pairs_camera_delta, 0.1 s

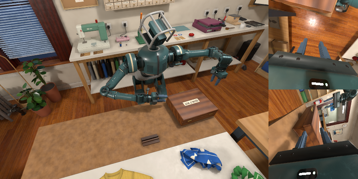R 251 73 1025, 99 0 15, 11 -67 -73, 45. L 652 -60 1024, 7 72 69, -25 -66 71, 40. Base. Camera 864, -6 -72 -69

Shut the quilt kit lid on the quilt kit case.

R: position x=-29 y=-8 z=-11 grip=+25 | L: position x=+0 y=+0 z=+0 rotation rx=+0.1 ry=+0.0 rz=+0.0 | base forward=+0 left=+0 turn_left=+0.0
